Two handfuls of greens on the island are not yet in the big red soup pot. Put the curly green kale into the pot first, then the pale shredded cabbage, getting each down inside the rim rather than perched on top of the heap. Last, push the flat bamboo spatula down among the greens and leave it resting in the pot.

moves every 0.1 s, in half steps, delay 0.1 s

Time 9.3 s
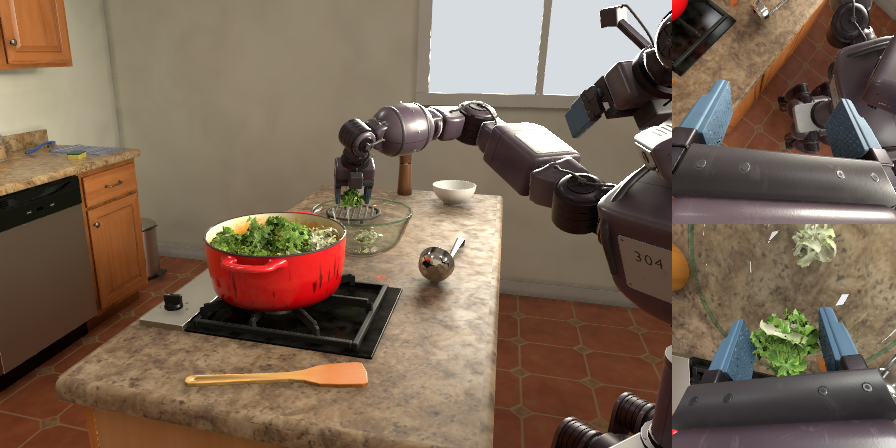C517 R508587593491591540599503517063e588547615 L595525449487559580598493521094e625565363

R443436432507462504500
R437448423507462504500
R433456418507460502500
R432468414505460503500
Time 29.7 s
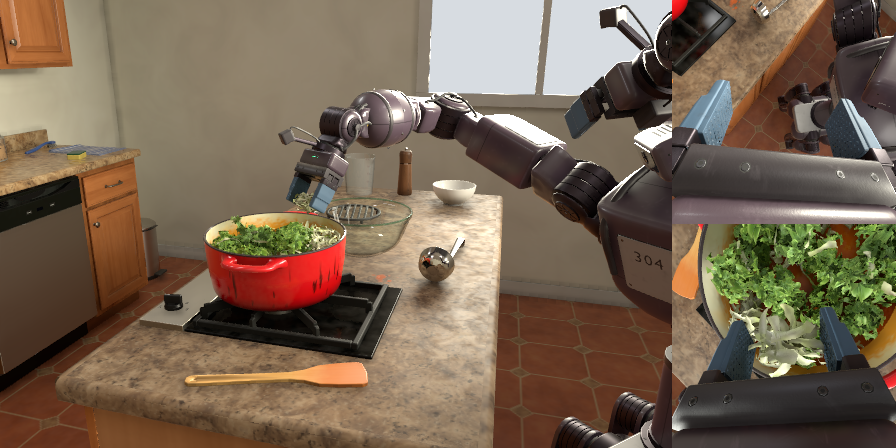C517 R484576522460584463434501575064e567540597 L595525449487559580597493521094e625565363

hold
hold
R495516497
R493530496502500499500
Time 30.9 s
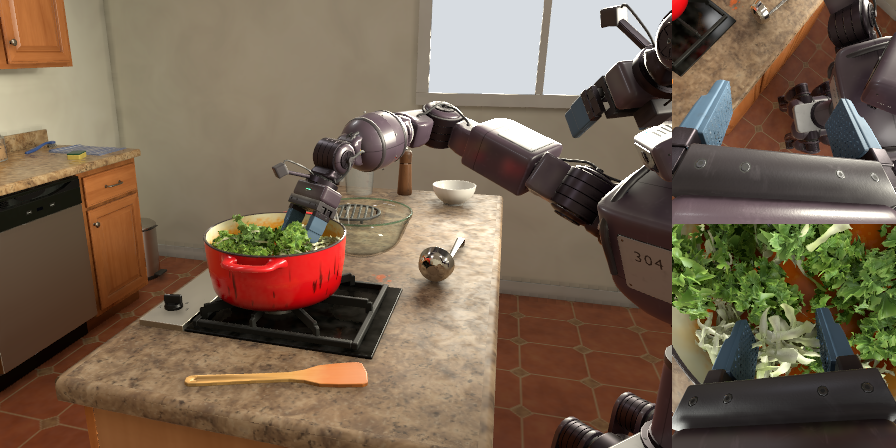C517 R480594521460584464434500575061e562546595 L595525449487559580597493521094e625565363

R499520496
R501514496500500500523
R501508496
hold
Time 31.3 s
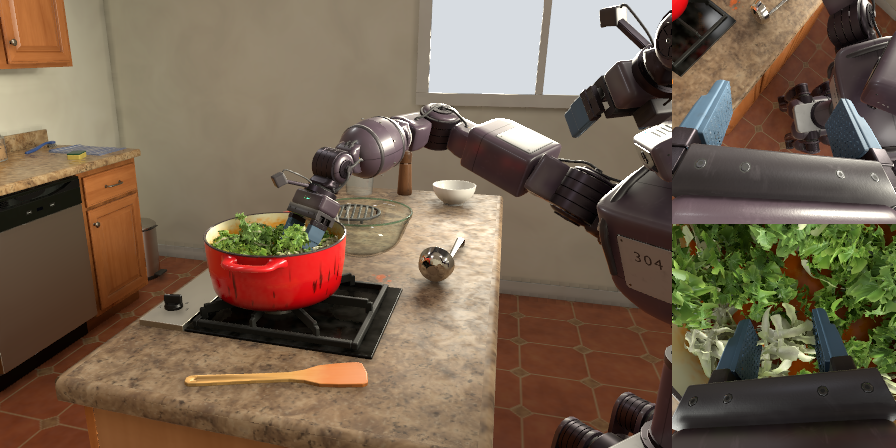C517 R479597520459584464434500575058e562546594 L595525449487559580597493521094e625565363

hold
hold
hold
hold
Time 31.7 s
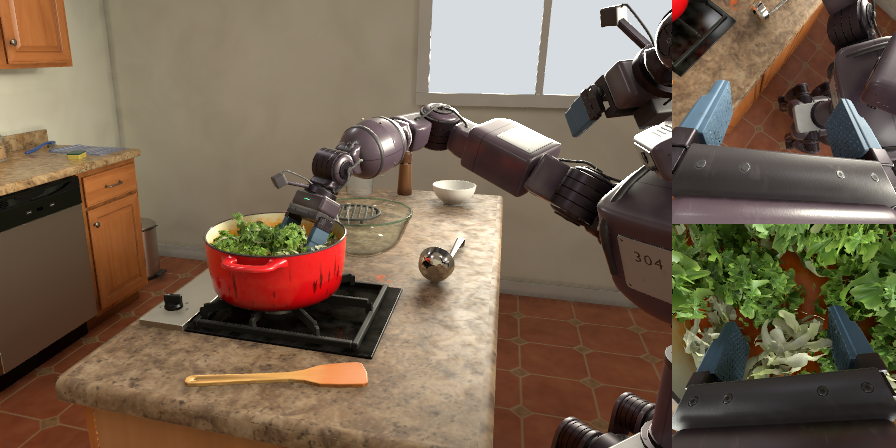C517 R479597520459584464434500575079e562546594 L595525449487559580598493521094e625565363

hold
hold
R502490499
R500478500
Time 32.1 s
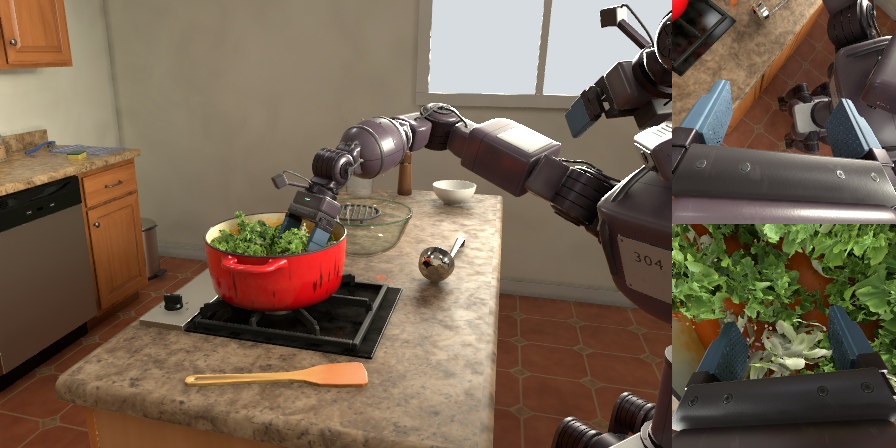C517 R480597520460584464433500575079e562546594 L595525449487559580598493521094e625565363

R497458497500502500500
R496440491
R493426479501506502500
R485422465501510502493
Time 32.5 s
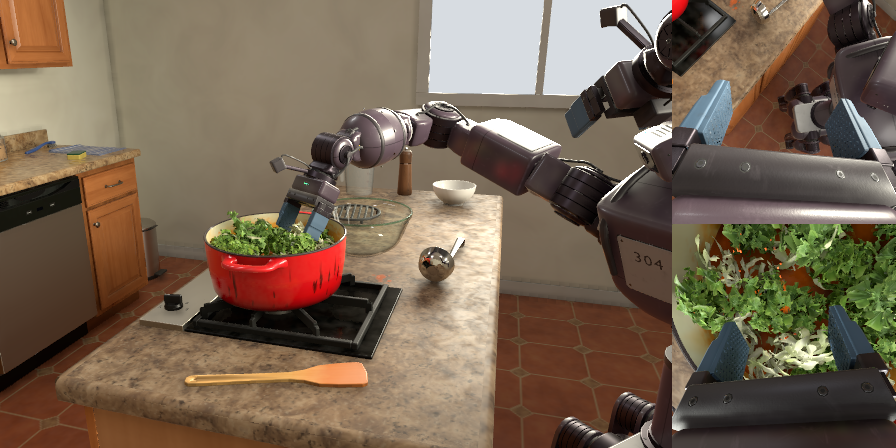C517 R479585518458584465435500576079e562544593 L595525449487559580598493521094e625565363

R478432446500514500500e477460444
R471448429500516500488
R466466416501518502500
R462484409501518502491
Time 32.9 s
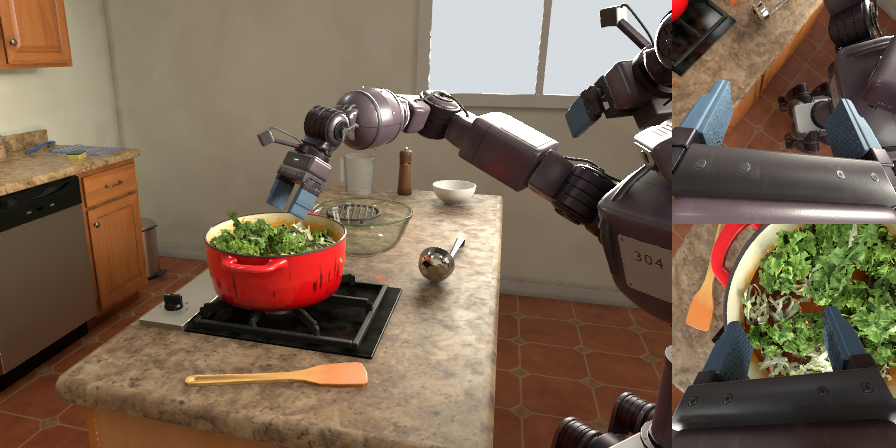C517 R473573504454584470444500583067e556536578 L596525449487559580598493521094e626565363

R460496401501518502500
R459498399499518502495
R461498398499518502500e472490385
R460500401499518502500e477496380
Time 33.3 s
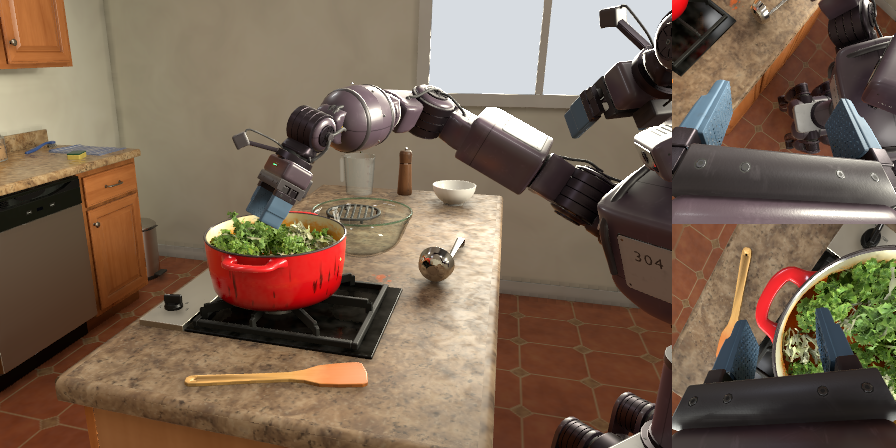C517 R464572483450583476456500590057e548533555 L595525449487559580598493521094e625565363

R460506401501518502500e481510377
R461512405501518502500e484522376
R465524414499518502500
R470546423499518502500
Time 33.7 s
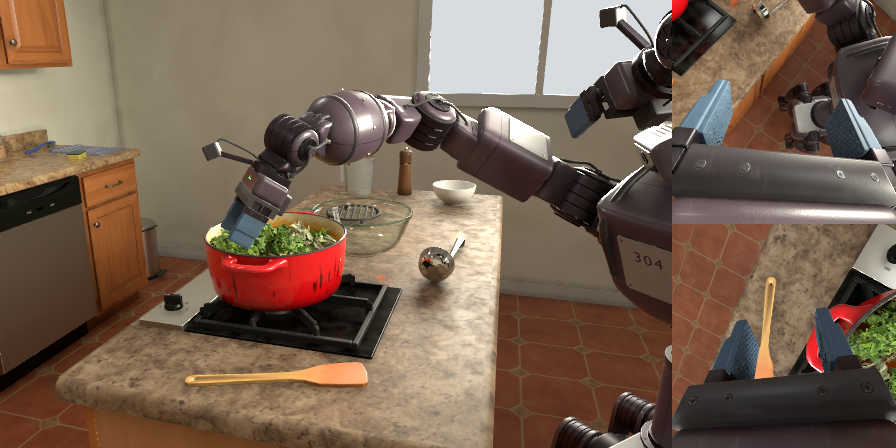C517 R457575462447583483468500595057e545537529 L595525449487559580598493521094e625565363

R473570437501518502500
R476586448501518502500
R483594465499518502500
R491598480499516502500
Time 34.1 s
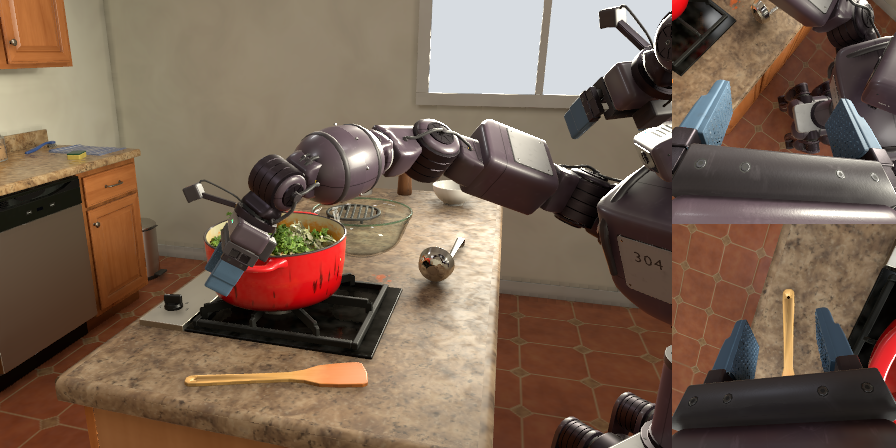C517 R452592451445583490482500598057e543550511 L595525449487559580598493521094e625565363

R497602495501516502500
R499604502501514502500
R501592504501510502500
R501574504500506500500
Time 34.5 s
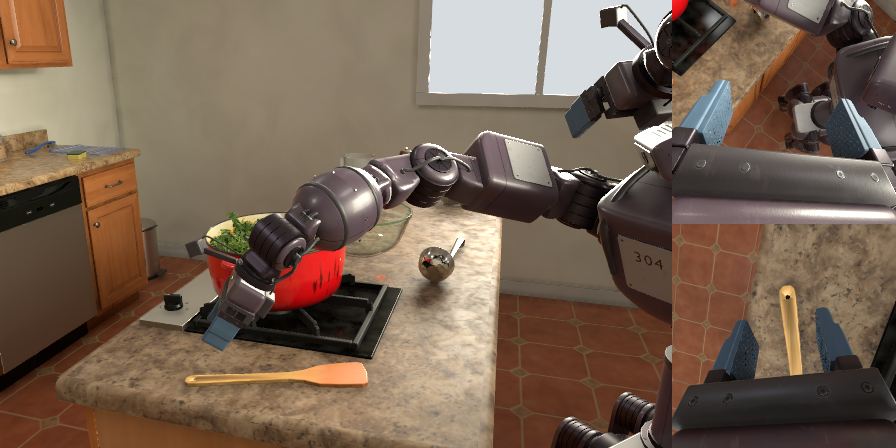C517 R451613450443582495492500600057e542560508 L595525449487559580597493521094e625565363

R501550504
R501532502
R501514502
hold
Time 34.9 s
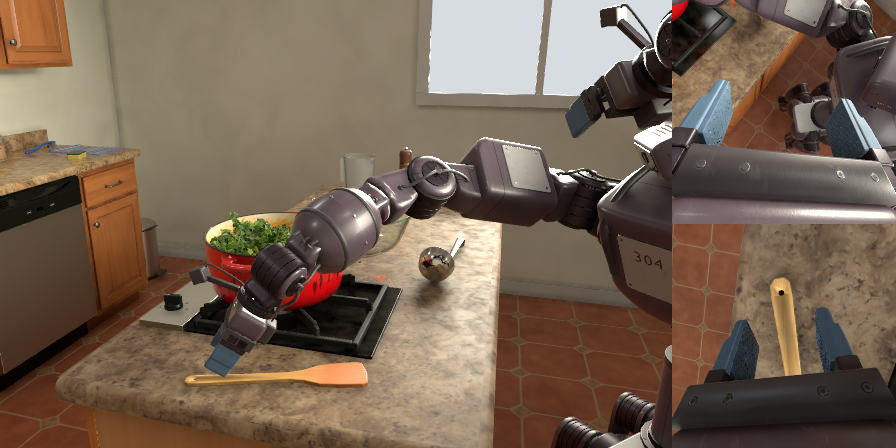C517 R451621451443582496493500600057e541564507 L595525449487559580598493521094e625565363

R500498500
hold
hold
hold
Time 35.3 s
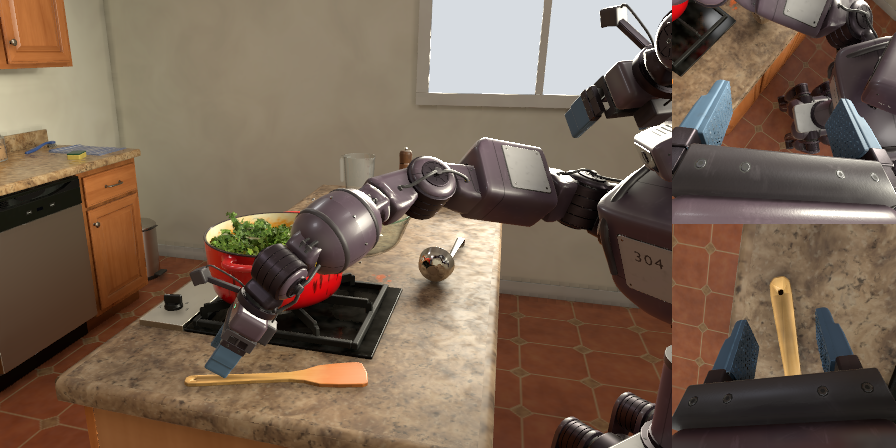C517 R451621451443582496493500600057e541564508 L595525449487559580598493521094e625565363

hold
hold
R500500500
hold
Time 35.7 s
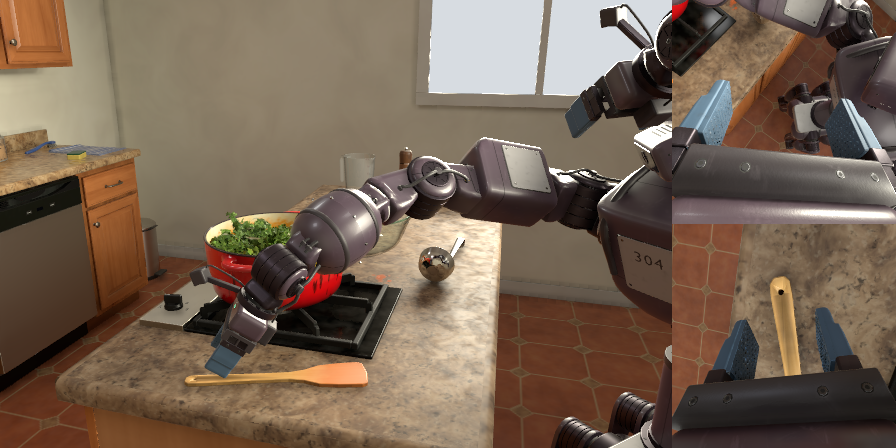C517 R451621451443582496493500600057e542563508 L595525449487559580598493521094e625565363

hold
hold
hold
hold
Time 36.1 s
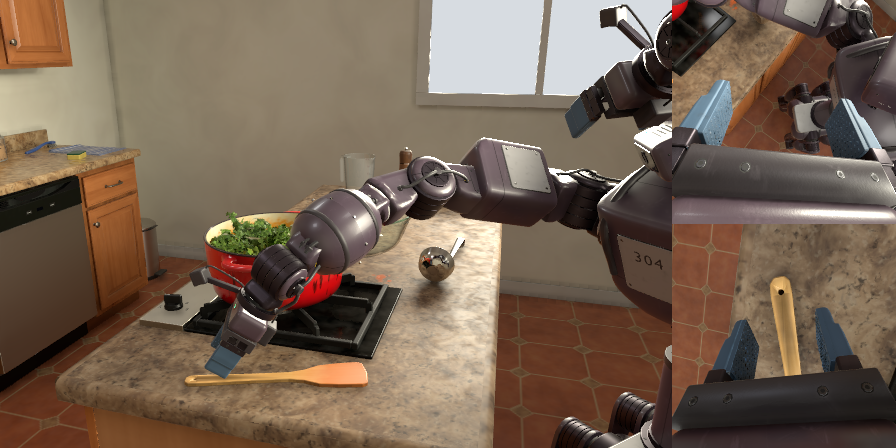C517 R451621451443582496493500600057e541564507 L595525449487559580598493521094e625565363

hold
hold
hold
hold
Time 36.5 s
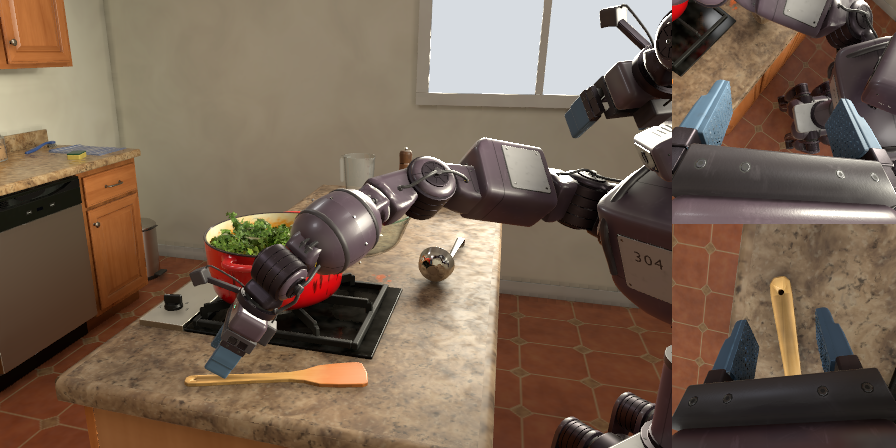C517 R451621451443582496493500600057e541564507 L595525449487559580598493521094e625565363

R498502499
R495508497
R495510497
R495510497
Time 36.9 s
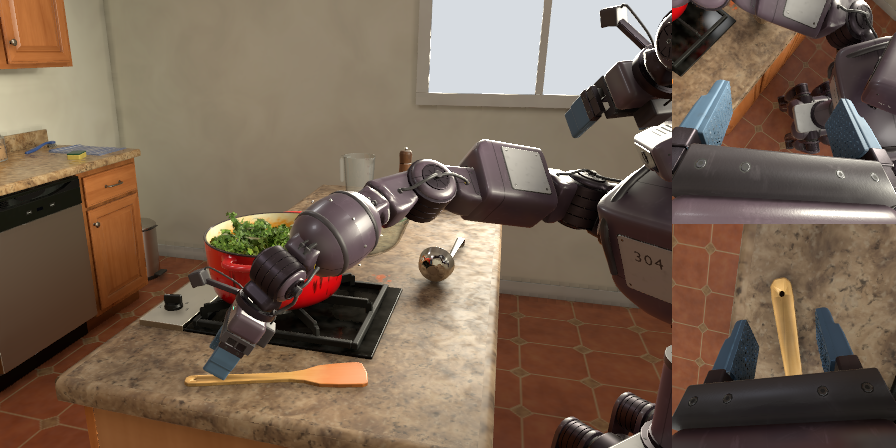C517 R451622450443582496493500600057e542565506 L595525449487559580598493521094e625565363

R495510497499500502500
R495510497
R495510497
R495510497
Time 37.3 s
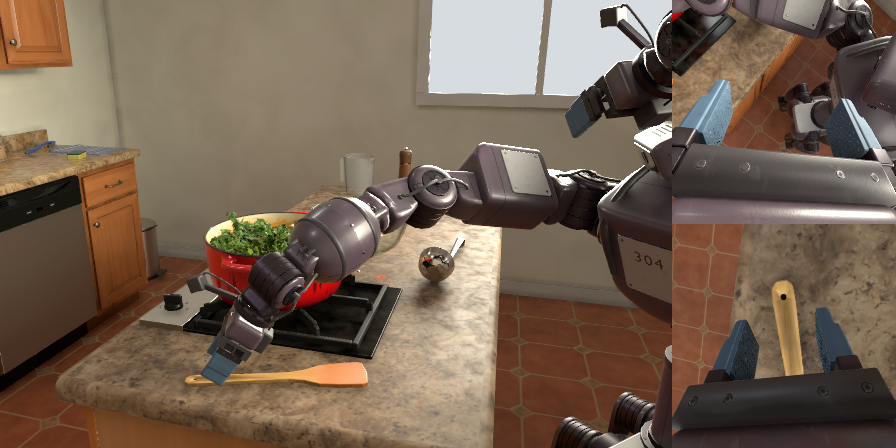C517 R449624450442582496493500600057e542568505 L595525449487559580598493521094e625565363

R498512499
R500512500
R500510500
R500510500
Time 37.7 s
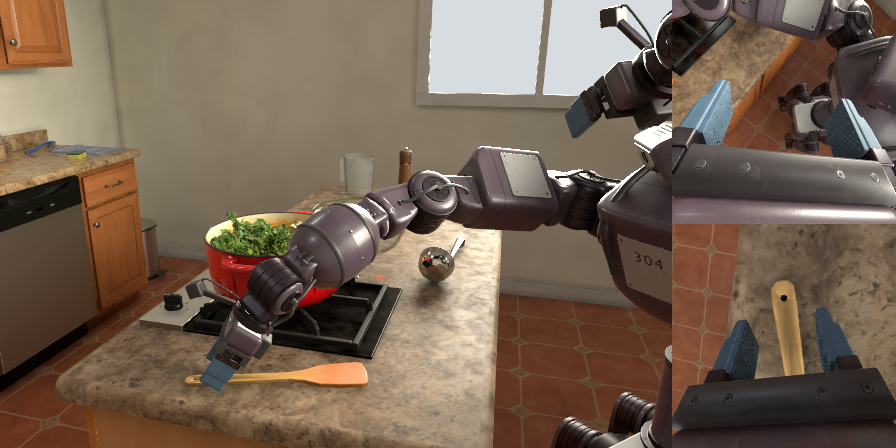C517 R449627449442582496493500600057e542570504 L595525449487559580598493521094e625565363

R500512500
R500512500
R500512500
R500500500500500500460
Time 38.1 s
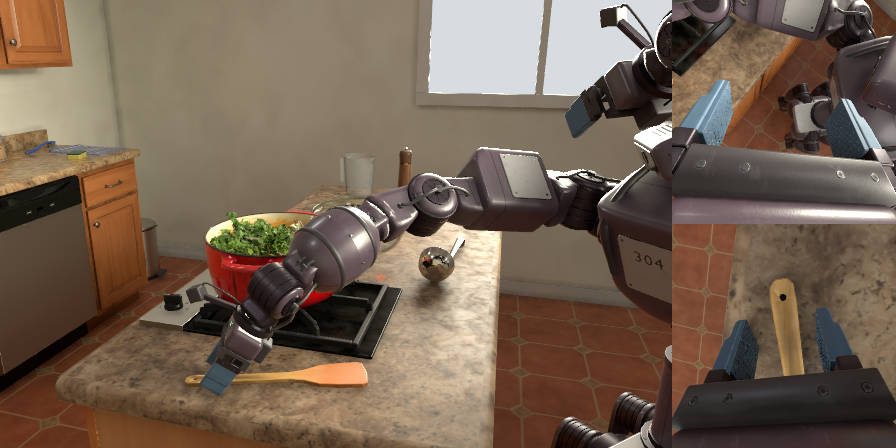C517 R449628449442581496493500600057e542571504 L596525449487559580598493521094e626565363

R500500500499500498460
R498500501499500498460
hold
R500500500500500500460
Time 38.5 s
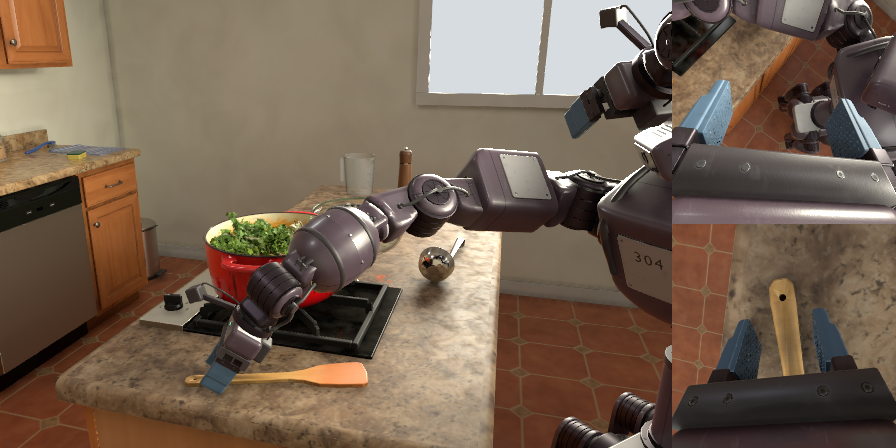C517 R449628450443582496493500600038e542571504 L595525449487559580598493521094e625565363

R500500500500500500462
hold
hold
hold
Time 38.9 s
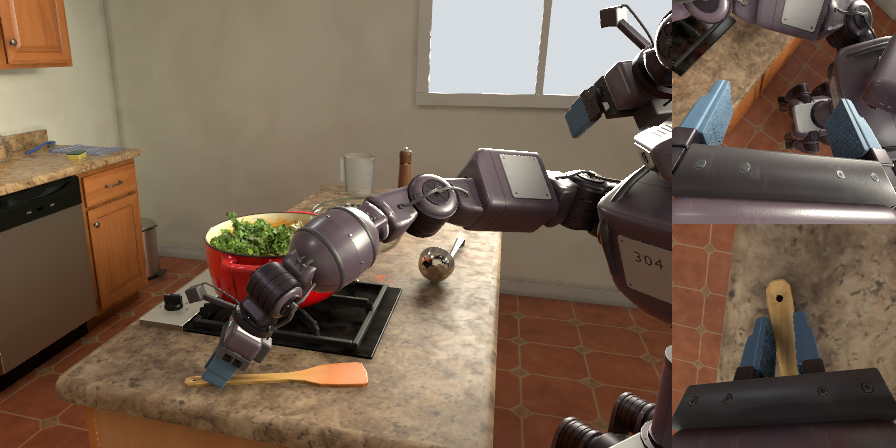C517 R449628450443582496493500600021e542571504 L595525449487559580598493521094e625565363

hold
hold
hold
R500492500
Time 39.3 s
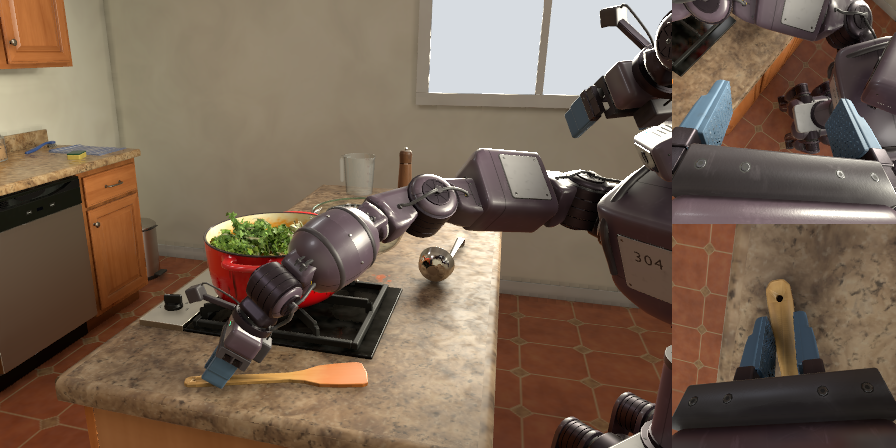C517 R449628450443582496493500600021e542571504 L595525449487559580598493521094e625565363

R500482500499500502500
R500464500499498502500
R501448502499496502500
R501430502499494504500
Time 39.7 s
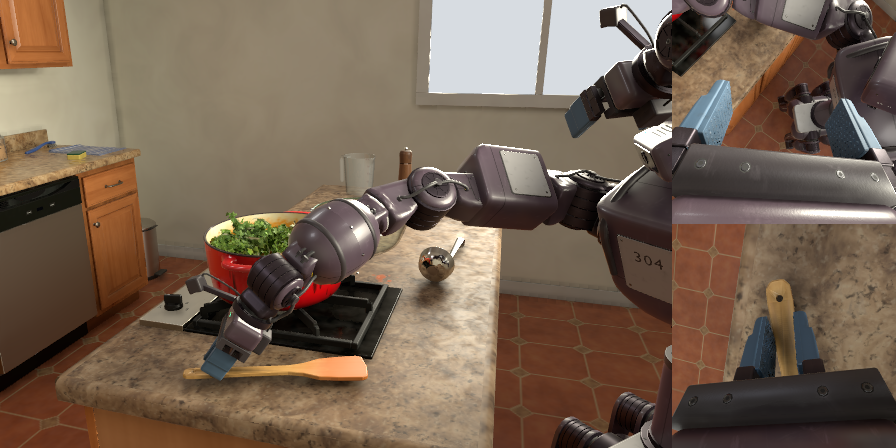C517 R449621450441581494491501600021e542566506 L595525449487559580598493521094e625565363

R499414502499492504500
R499402502500488506500
R499396502498486509500
R497392503497484511500
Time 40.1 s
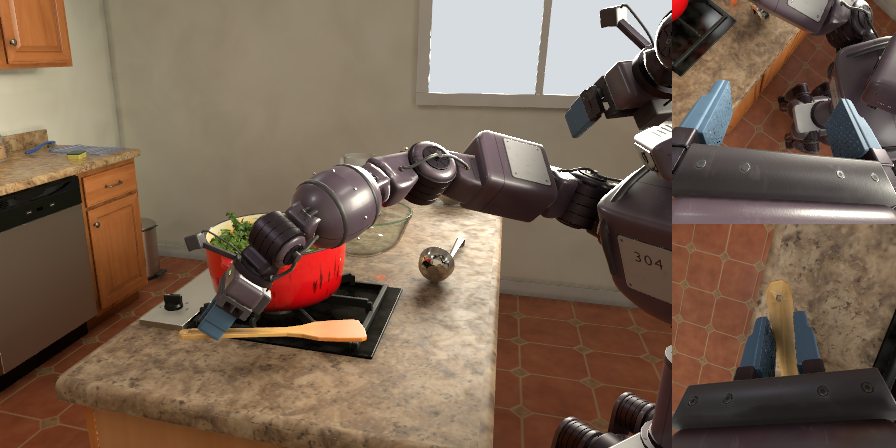C517 R449598450437576488482501598021e542554512 L595525449487559580598493521094e625565363

R497390505497484513500
R497390505497482513500
R497392503495482514500
R497400505493480514500
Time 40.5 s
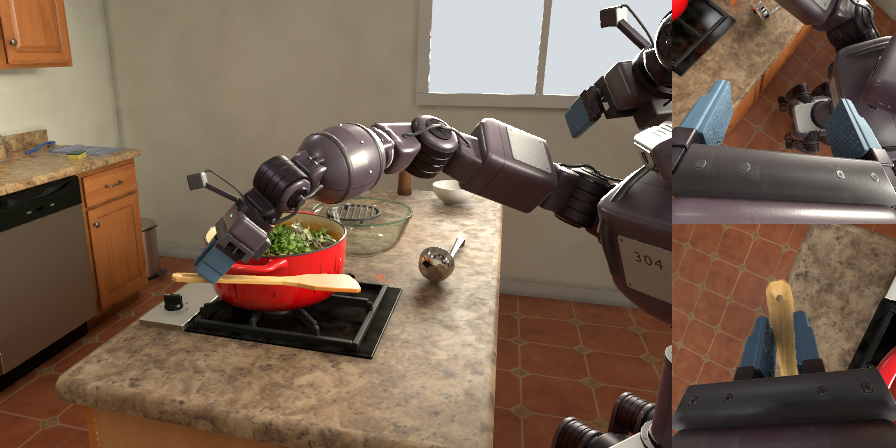C517 R448574451432569477468501595021e544544519 L595525449487559580598493521094e625565363

R497408503493478514500e510466530
R497420505491476515500
R497428505490474517500
R498436507488472518500
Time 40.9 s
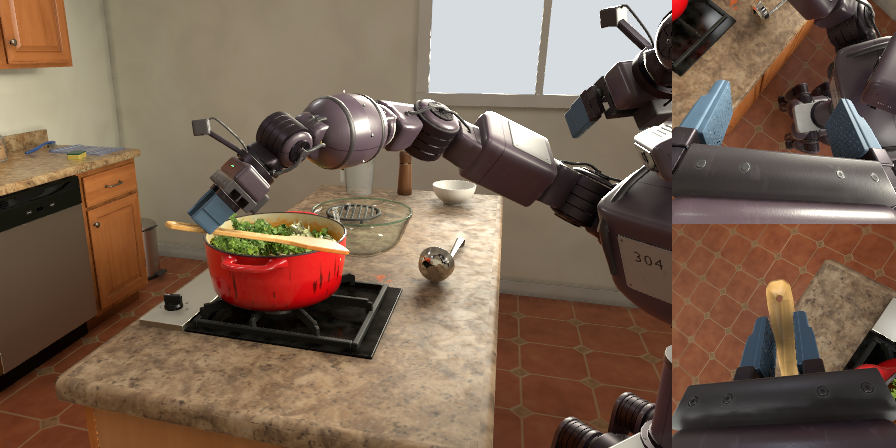C517 R448559452430560462454502589021e545538527 L595525449487559580598493521094e625565363

R497442505486470518500
R499444504486470518500
R499446504486470518500
R500448506486470518500
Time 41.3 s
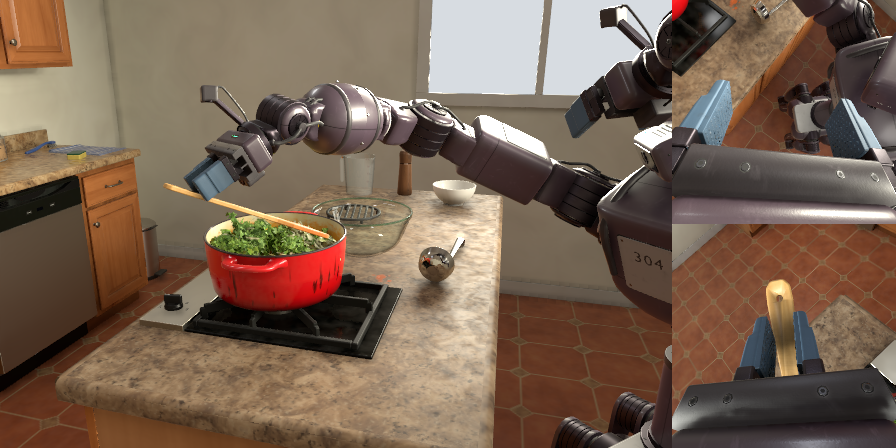C517 R447547453433546441435502576021e543540535 L595525449487559580598493521094e625565363

R500452506484470519500
R500458506484470517500
R500464506483470515500
R500472508483470513500
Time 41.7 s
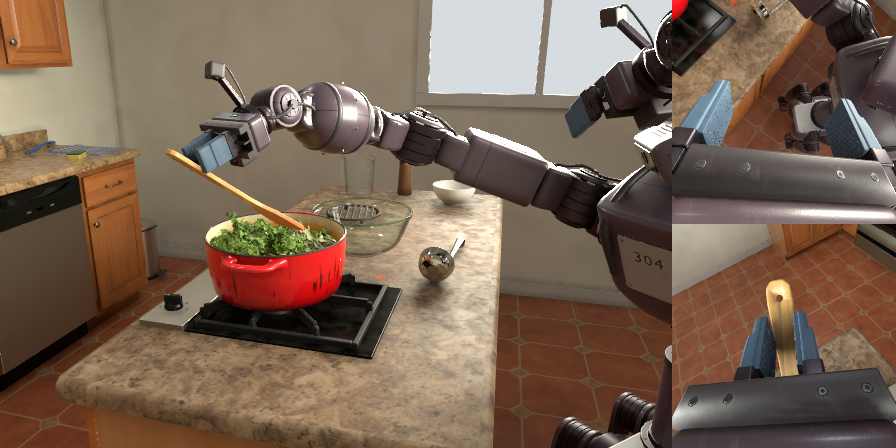C517 R447537455446528421418501557021e541547539 L595525449487559580598493521094e625565363

R500480508483472513500
R500486508484476510500
R502490506486480508500
R502492501491486506500
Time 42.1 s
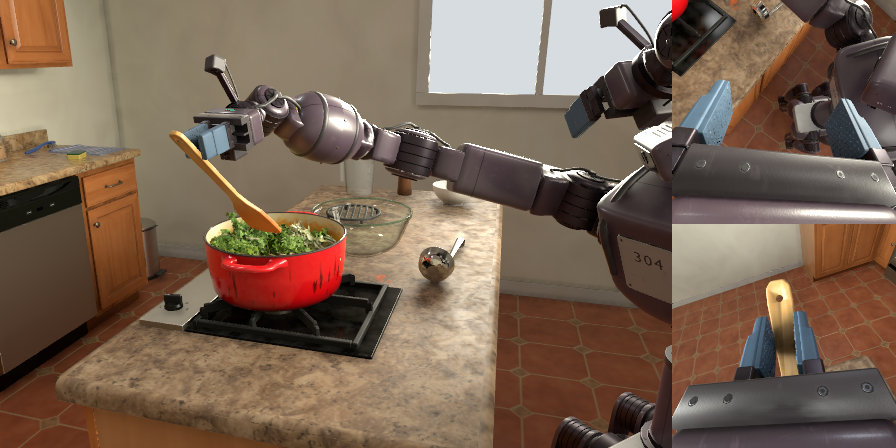C517 R447534456457516411410501544021e538554538 L595525449487559580598493521094e625565363

R501496502495492503500
hold
hold
hold
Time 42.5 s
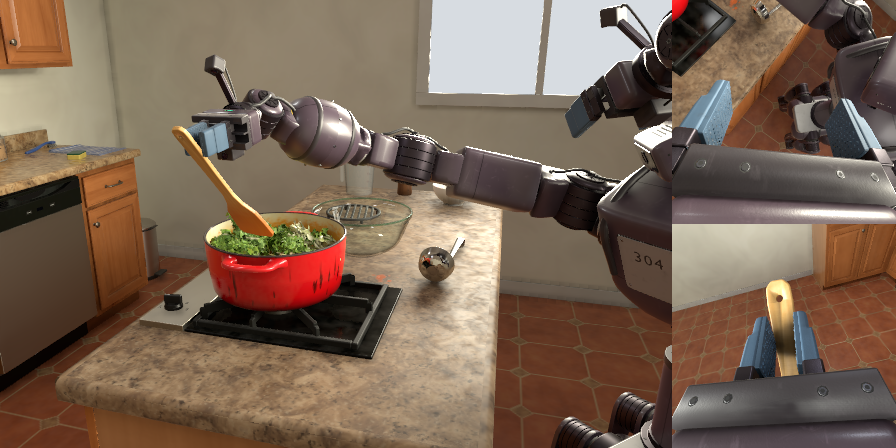C517 R447533457460513409408501540021e538556537 L595525449487559580598493521094e625565363

hold
R502498499501500502500
E500498
R500500500 E500482
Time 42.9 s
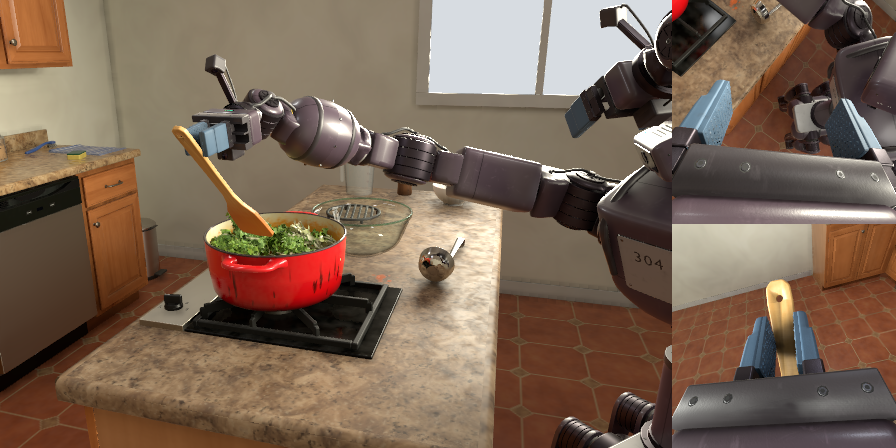C517 R448533457460513409409500540021e538556537 L595525449487559580598493521094e625565363

E500456
E500433
R500500500 E500428
E500446
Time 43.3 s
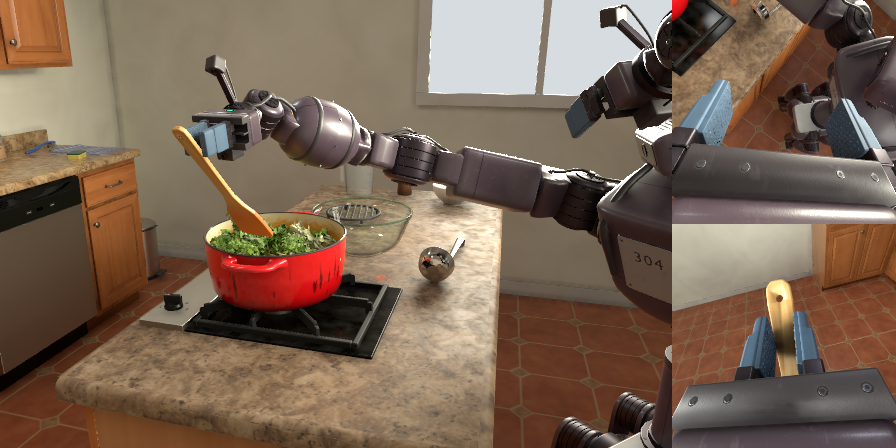C517 R448533457460513409409500540021e538556537 L595525449487559580598493521094e625565363

hold
hold
hold
hold
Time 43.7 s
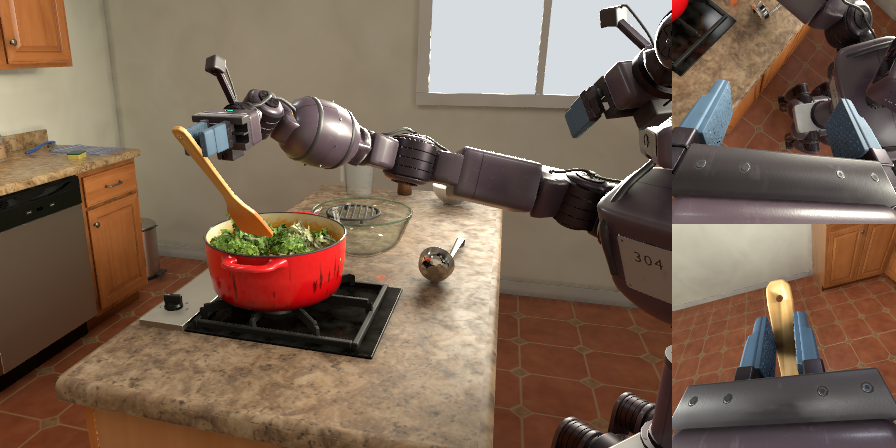C517 R448533457460513409409500540021e538556537 L595525449487559580598493521094e625565363

hold
hold
hold
hold
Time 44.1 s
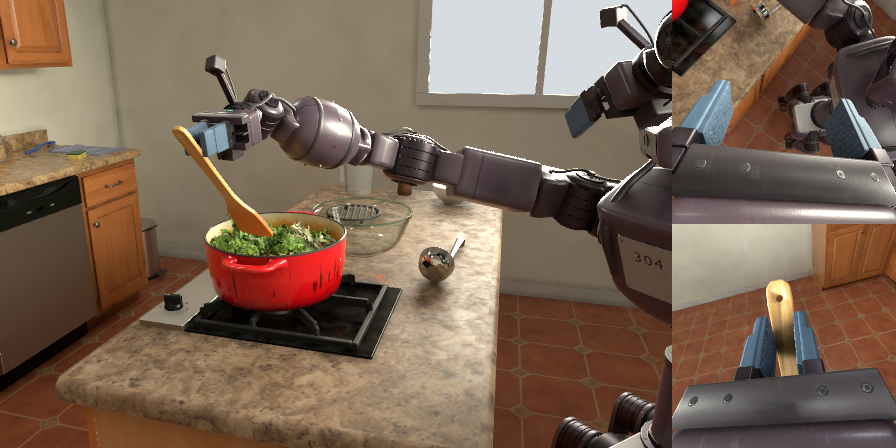C517 R448533457460513409409500540021e538556537 L595525449487559580598493521094e625565363

hold
hold
hold
hold
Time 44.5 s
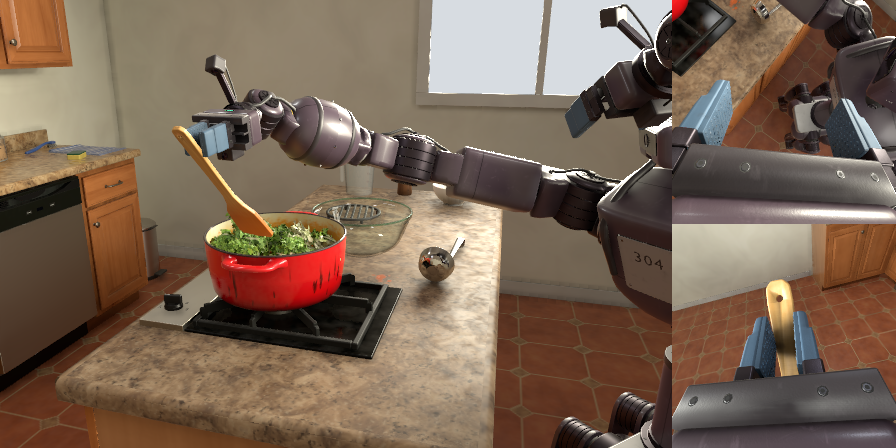C517 R448533457460513409409500540021e538556537 L595525449487559580598493521094e625565363

hold
R511500510502500499500
R526498520503500497500
R545496540505500497500
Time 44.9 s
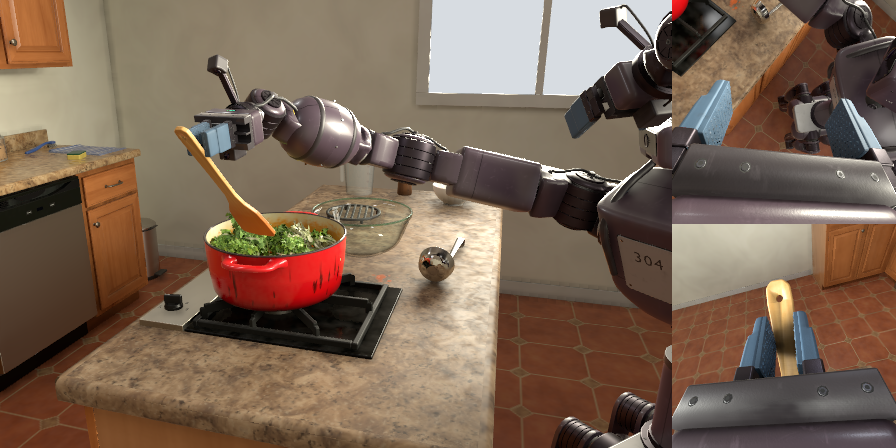C517 R450533458460515410409500541021e538555543 L595525449487559580598493521094e625565363

R563498550505498497500
R567506561508498498500
R563514566507498496500
R551524567505498497500e535494594
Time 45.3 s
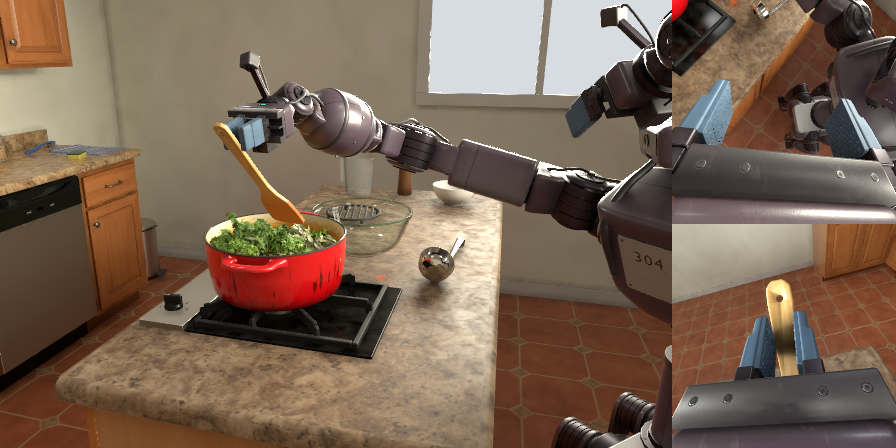C517 R463534471460519410409500540021e543553566 L595525449487559580598493521094e625565363

R541528562505498497500
R529530548
R517534533
R506534521502500499500
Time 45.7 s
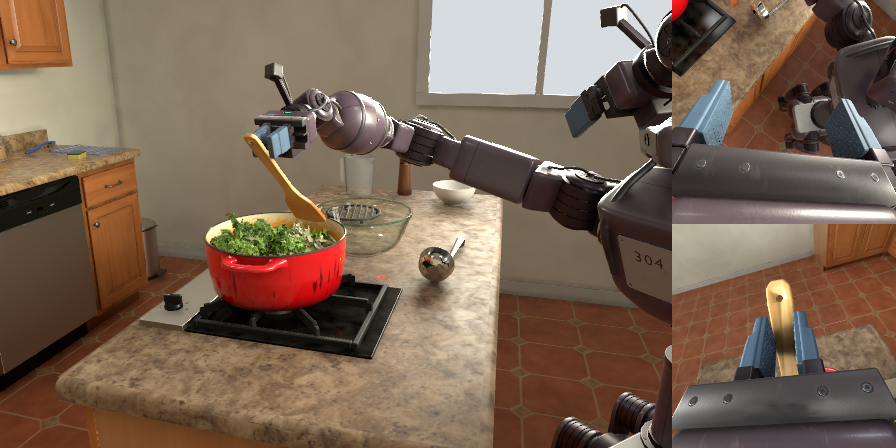C517 R470540481461522411408500540021e549554579 L595525449487559580598493521094e625565363

R502530516
R500526515
R499524513
R499526513
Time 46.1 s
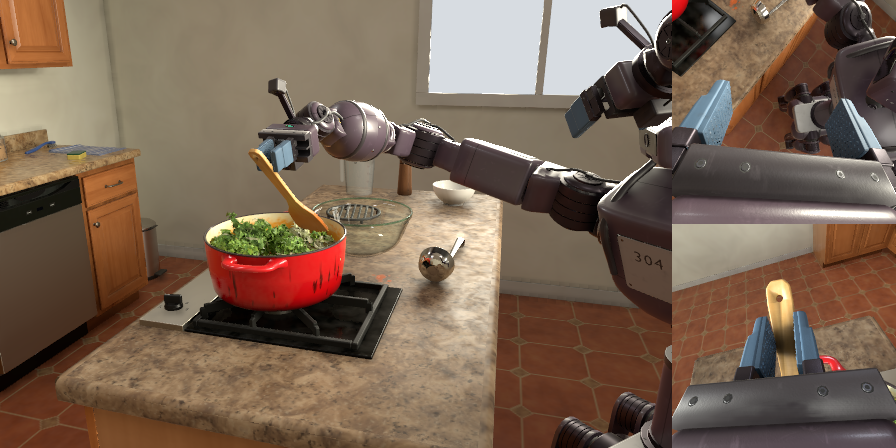C517 R470546484461522411408500540021e550556583 L595525449487559580598493521094e626565363

R499526513
R499522513
R499520513
R501516510
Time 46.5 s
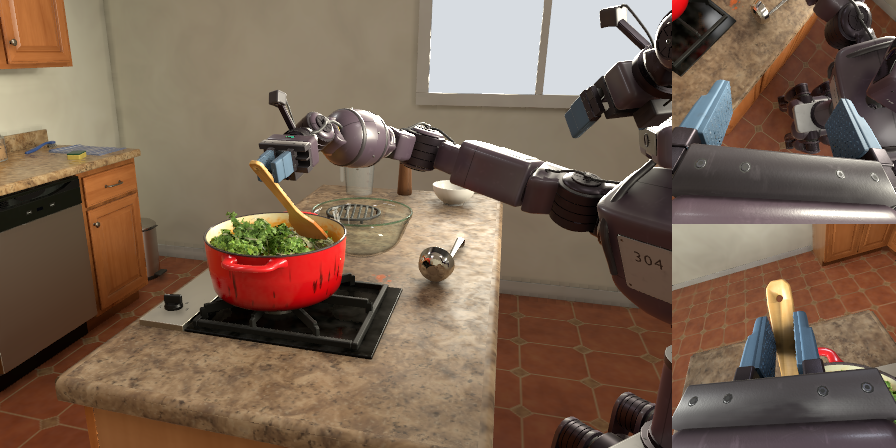C517 R470552487461522411408500540021e551558585 L595525449487559580598493521094e625565363

R500512506
hold
hold
R499494498
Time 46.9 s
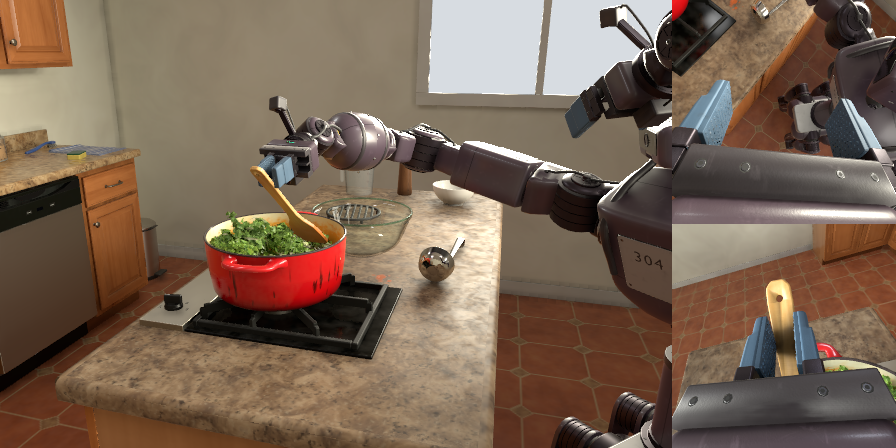C517 R470553488461523411408500540021e551559586 L595525449487559580598493521094e625565363

R499488496
R498480492
R497472488
R495464483
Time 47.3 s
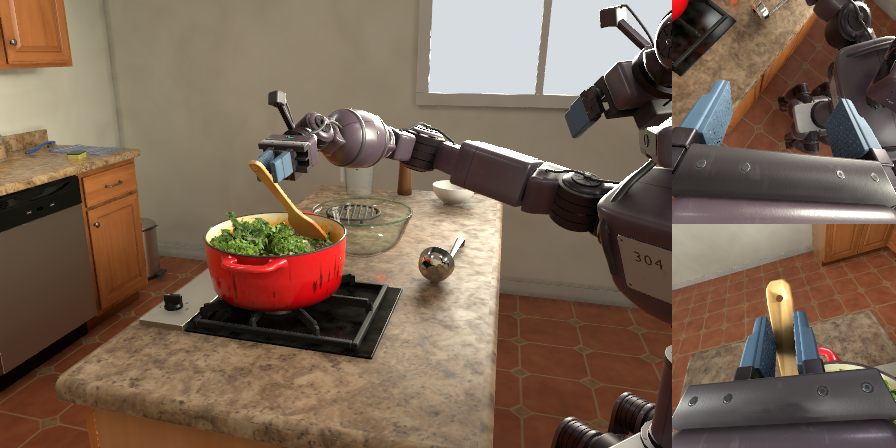C517 R470549486461522411408500540021e551557584 L595525449487559580598493521094e625565363

R494458477498500501500
R491454471
R488454468498500501500
R489462472
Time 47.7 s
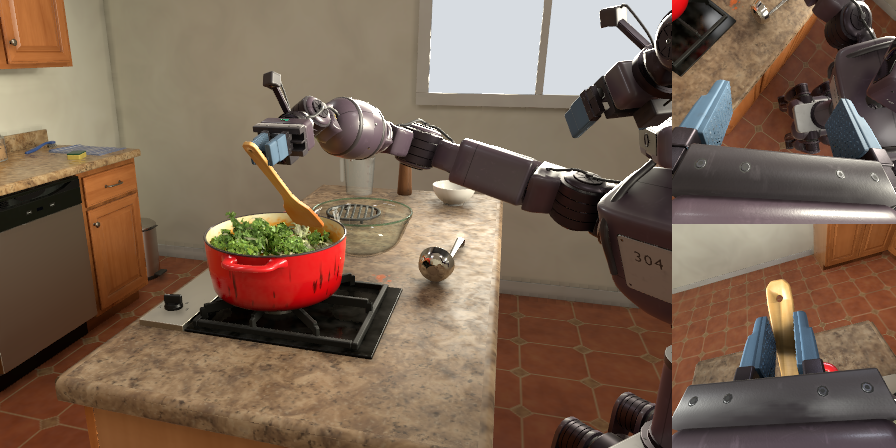C517 R467538480461521410408500540021e548555577 L595525449487559580598493521094e625565363

R494474483
R496488493
hold
hold
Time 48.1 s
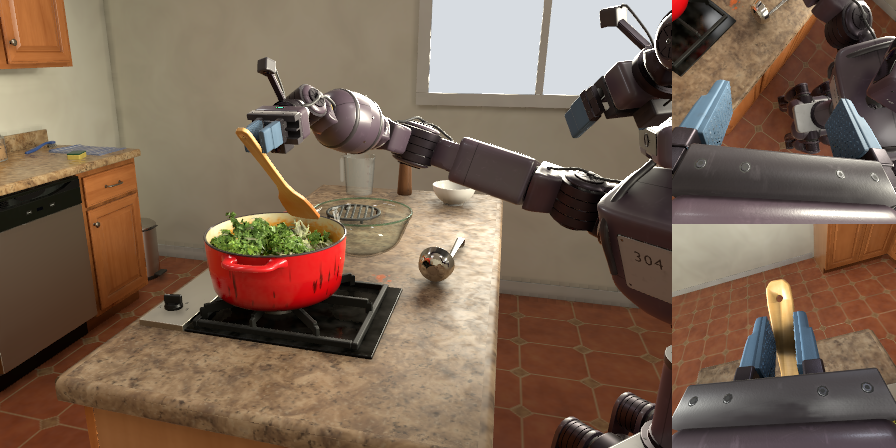C517 R466536478461521410408500540021e546554574 L595525449487559580598493521094e625565363

R502500499
hold
hold
hold
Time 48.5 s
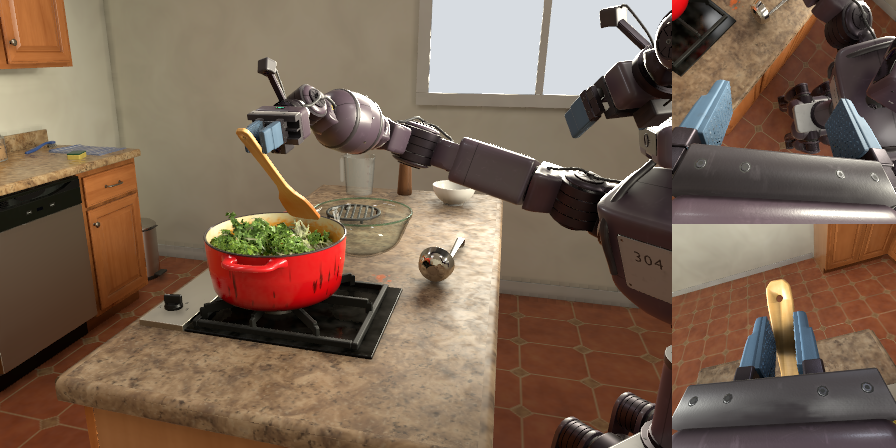C517 R467536478461521410408500540021e546554574 L595525449487559580598493521094e625565363

hold
hold
hold
hold
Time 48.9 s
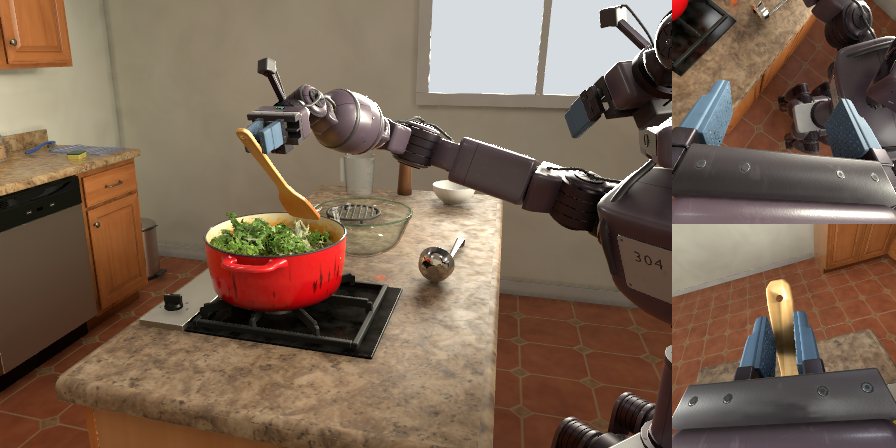C517 R467536478461521410408500540021e546554574 L595525449487559580598493521094e625565363

hold
hold
R492496492499500502500
R480492480
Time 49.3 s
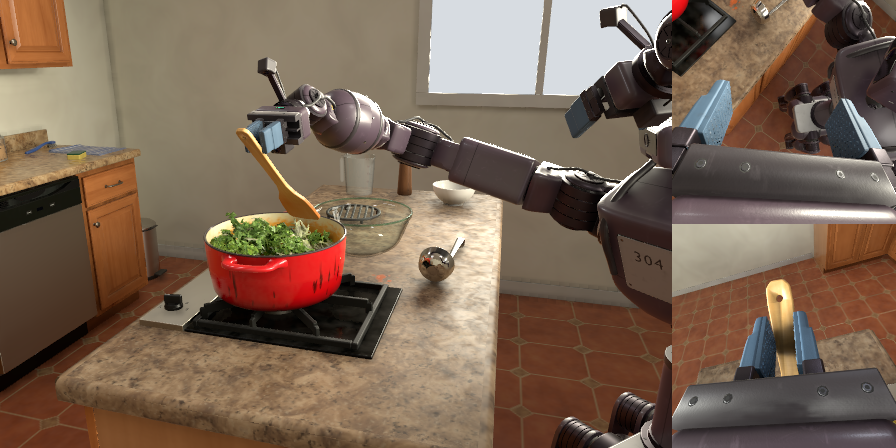C517 R466536478461520410408500540021e546554573 L595525449487559580598493521094e626565363

R466490463496500501500e483498451
R454488450494502502500
R451494447493502504500
R452502450
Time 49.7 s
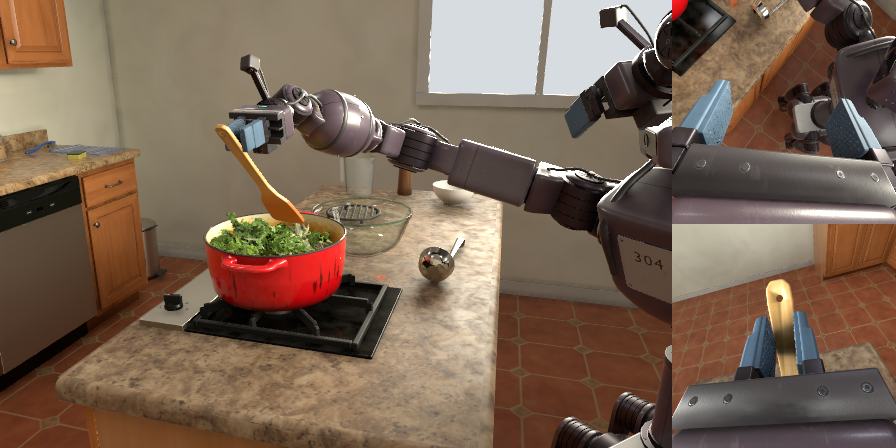C517 R457534468461516409408500540021e541555559 L595525449487559580598493521094e625565363

R460520467496500501500
R475532482496500501500
R488544503
R499548519
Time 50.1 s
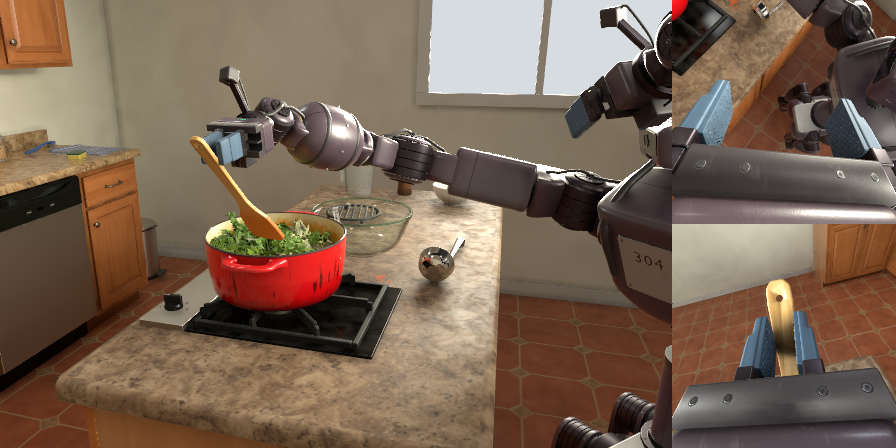C517 R451540464461514409408500540021e538559552 L595525449487559580598493521094e625565363

R507548527502500499500
R509546527
R510542524504500499500
R510542522
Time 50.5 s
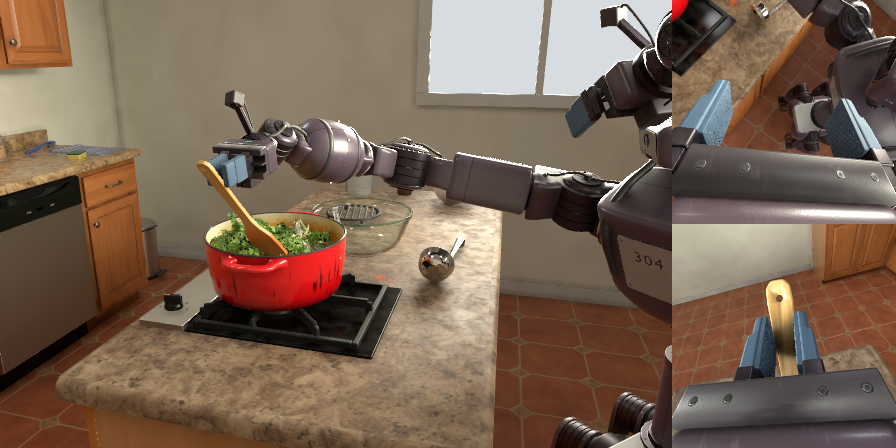C517 R453550469460515409408500540021e539564560 L595525449487559580598493521094e625565363

R510542522503500497500
R510542524505500497500
R510540524
R510540524504500499500
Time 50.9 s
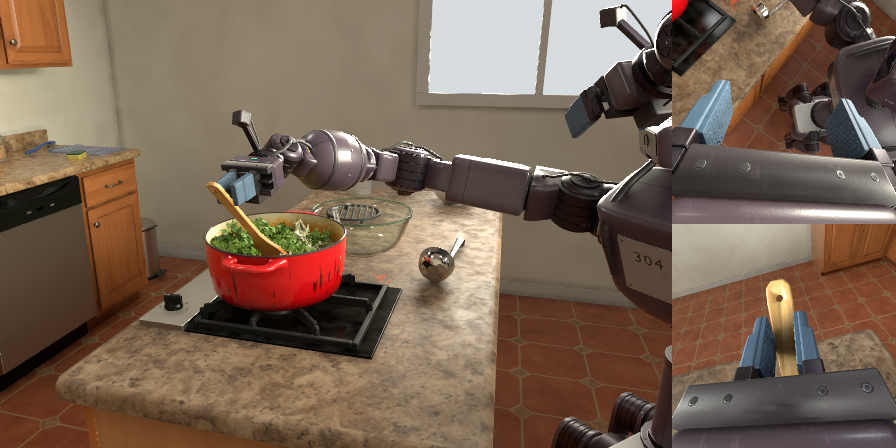C517 R455559474460518410408500540021e541567567 L595525449487559580598493521094e625565363

R507540521506500498500
R506536517506498498500
R505534511505498497500
R502530506505500497500
